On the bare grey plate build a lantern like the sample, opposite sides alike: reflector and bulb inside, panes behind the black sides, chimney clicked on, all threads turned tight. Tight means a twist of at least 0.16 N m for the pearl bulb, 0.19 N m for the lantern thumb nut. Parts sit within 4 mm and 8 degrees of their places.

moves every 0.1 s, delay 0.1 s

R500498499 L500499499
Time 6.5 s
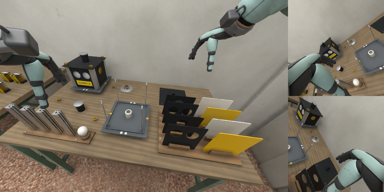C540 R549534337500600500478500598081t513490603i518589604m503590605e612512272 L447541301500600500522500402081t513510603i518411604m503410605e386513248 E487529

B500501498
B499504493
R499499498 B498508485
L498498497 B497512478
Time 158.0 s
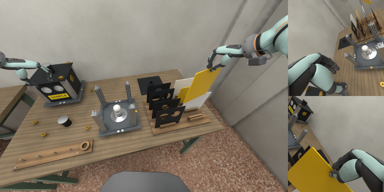C548 R563559340492599515449483584000t513535603i517544605m503544605e624557269 L397569333500600500440500420034t513484604i518437606m503438605e369526243 E502542

R450489504500478501500t506538473i498472481m502484489
R449489504501478501500e465504537
R450490504501478500500e461503536
R450491504501478500500
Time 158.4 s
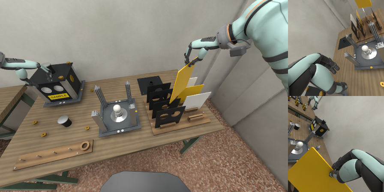C548 R541555342487599511424483562000t513535603i517544605m503544605e611557285 L397569332500600500440500420034t513484604i518437606m503438605e369526243 E502542

R450492504500478501500
R450493504500478501500
R450495504501478501500
R450496504501478501500
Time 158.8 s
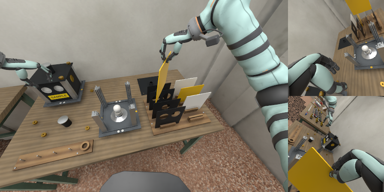C548 R518552345484599506407483533000t513535603i517544605m503544605e593556299 L397569332500600500440500420034t513484604i518437606m503438605e369526243 E502542

R450497504501478500500
R451498504501478500500
R454500504501479501500
R458502504501481501500
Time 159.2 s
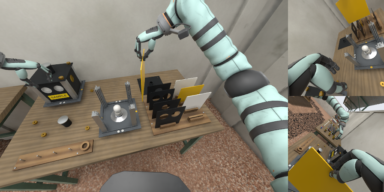C548 R496551347483599501401483499000t513535603i517544605m503544605e570551306 L397569332500600500440500420034t513484604i518437606m503438605e370526243 E502542

R468506502501486501500
R480509501501491501500
R491509501501495500500
R497507500501498500500
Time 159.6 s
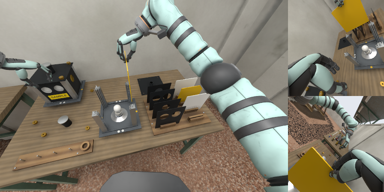C548 R481554348483598497404482477000t513535603i517544605m503544605e552547307 L397569332500600500440500420034t513484604i518437606m503438605e370526243 E502542

hold
hold
R502498498
hold
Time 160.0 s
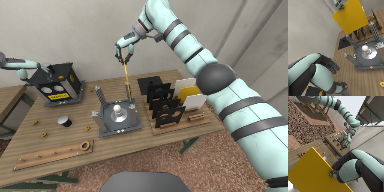C548 R479557349483598498405483475000t513535603i517544605m503544605e550548307 L397569332500600500440500420034t513484604i518437606m503438605e370526243 E502542

hold
hold
hold
hold
R502498498
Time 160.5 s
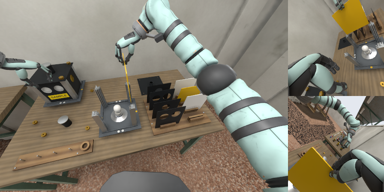C548 R480557349483598498405483475000t513535603i517544605m503544605e550548307 L397569332500600500440500420034t513484604i518437606m503438605e370526243 E502542

hold
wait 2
R502501498
R502503498
R501505498500499500500
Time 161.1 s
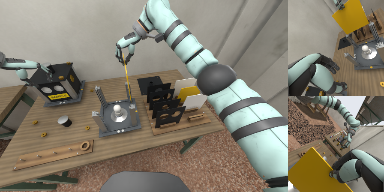C548 R480557349483598498405483475000t513535603i517544605m503544605e550548307 L397569332500600500440500420034t513484604i518437606m503438605e370526243 E502542

R501507497
R501507497
R502505498
R502504499
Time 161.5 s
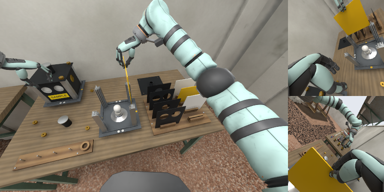C548 R480560348483598498405483474000t513535603i517544605m503544605e551551307 L397569332500600500440500420034t513484604i518437606m503438605e370526243 E502542

R501502499
R501500498t505537474m502484490
hold
hold
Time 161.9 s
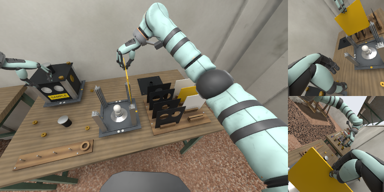C548 R480562348483598497405483474000t513535603i517544605m503544605e551552307 L397569332500600500440500420034t513484604i518437606m503438605e370526243 E502542

hold
hold
R501510499
R501523499
R502536499
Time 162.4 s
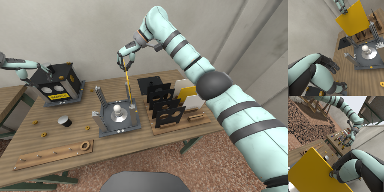C548 R480564349483598498405483474000t512535603i517544605m503544605e551554307 L397569332500600500440500420034t513484604i518437606m503438605e370526243 E502542

R502544499
R502547499499500500500
R501547499
R501545499
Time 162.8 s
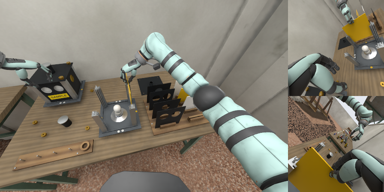C548 R480583349483598497405483474000t512535603i517544605m503544605e553566305 L397569332500600500440500420034t513484604i518437606m503438605e370526243 E502542

R501540499
R501529498
R502519498
R502512499
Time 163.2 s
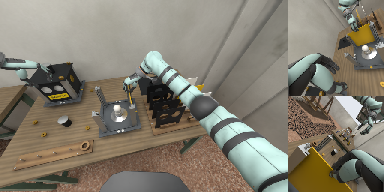C548 R480601349483598496405482474000t512535603i517544605m503544605e552576302 L397569332500600500440500420034t513484604i518437606m503438605e370526243 E502542

R501508499
hold
R501499498
hold
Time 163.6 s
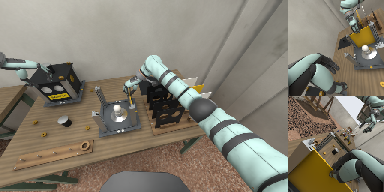C548 R480606349483598496405483474000t512535603i517544605m503544605e552578302 L397569332500600500440500420034t513484604i518437606m503438605e370526243 E502542

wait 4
R501497499
hold
hold
R501498498500500501500
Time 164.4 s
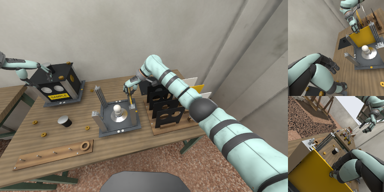C548 R480605349483598496405483475000t512535603i517544605m503544605e552578302 L397569332500600500440500420034t513484604i518437606m503438605e370526243 E502542

hold
R501499499t502521490i499484492m501491495
Rt501500500i500499500m500499500
Rt500499500i500501500m500501500
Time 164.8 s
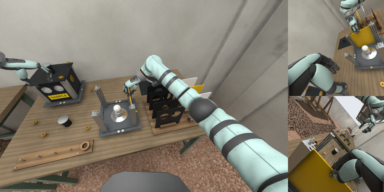C548 R480606349482598496405482475000t512534604i517544605m503544605e552578302 L397569332500600500440500420034t513484604i518437606m503438605e370526243 E502542

R501499498t500499500i500502500m500502500
R501498498t500499499i500502499m500502499
R501496499t500498499i500502499m500503499
R501490499t500494500i500507500m500507500
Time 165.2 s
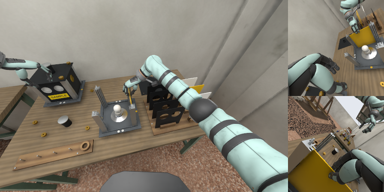C548 R480605349482598496405482475002t512532604i517547605m503546605e552578302 L397569332500600500440500420034t513484604i518437606m503438605e370526243 E502542

R501480498
R505472498500501500500t500496501i500504501
R511468499500504500500m501501500
R523473500500510500500t500498500i500501500m501501500
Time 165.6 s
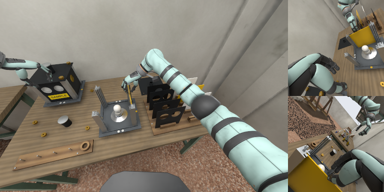C548 R481597349482598497405482476014t512526604i517553605m503553605e553575303 L397569332500600500440500420034t513484604i518437606m503438605e370526243 E502542

R538485501500517500500t500499500
R548495501499521500500m500501500
R552500501499522500500e548518486
R553501501500523500500e546517482 L501498499
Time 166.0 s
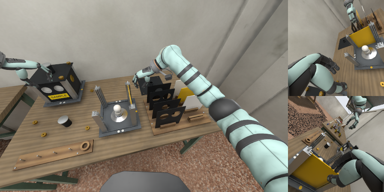C548 R498591350482598501402482502016t512525604i517553605m504553605e570577301 L397569332500600500440500420034t513484604i518437606m503438605e370526243 E502542

R552502501500524500500
R552502501499524500500
R553502501499523500500
R553501502500523500500
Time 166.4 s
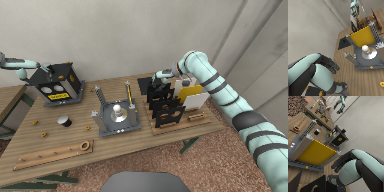C548 R520593351484598507409482537016t512525604i517553605m503554605e590583292 L397569332500600500440500420034t513484604i518437606m503438605e370526243 E502542

R552501502500524500500e531504475
R552502501500524500500
R552502501500523500500
R552502502499523500500
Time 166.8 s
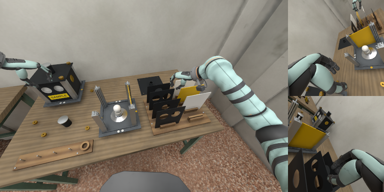C548 R543594352487598513428482567016t512525604i517553605m503554605e605585280 L397569333500600500440500420034t513484604i518437606m503438605e369526243 E502542

R552502502499524499500
R552502502500524499500e518499478
R552502502500524500500
R547508501500521500500
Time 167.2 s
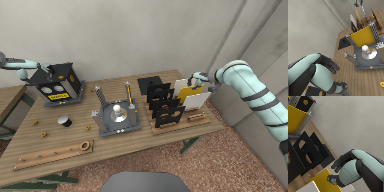C548 R563595353491598515453482586016t512525604i517553605m503554605e615584270 L397569333500600500440500420034t513484604i518437606m503438605e369526243 E502542

R537517501500517499500
R524522501500512499500
R512521500500506499500
R504515499
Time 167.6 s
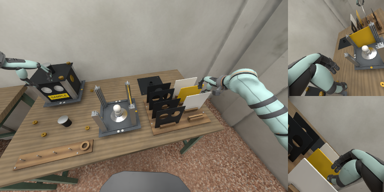C548 R580603354496598517478483596016t512525604i517553605m503554605e619586262 L397569333500600500440500420034t513484604i518437606m503438605e369526244 E502542

R501506499
hold
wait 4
R499499499
hold
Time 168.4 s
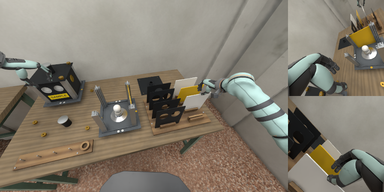C548 R581606354497599517478483596016t512525604i517553605m503554605e619587261 L397569333500600500440500420034t513484604i518437606m503438605e369526244 E502542

hold
hold
R501505500
R502512500
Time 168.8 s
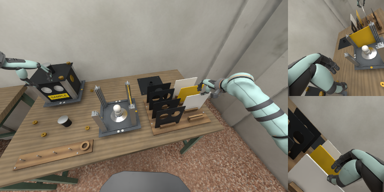C548 R581606354497599517478483596016t512525604i517553605m503554605e619588261 L397569333500600500440500420034t513484604i518437606m503438605e369526244 E502542

R501513499
R500510499t500502500i500498500m500497500
R500506499t500504500i500495500m500495500
R501502499t500504500m500495500
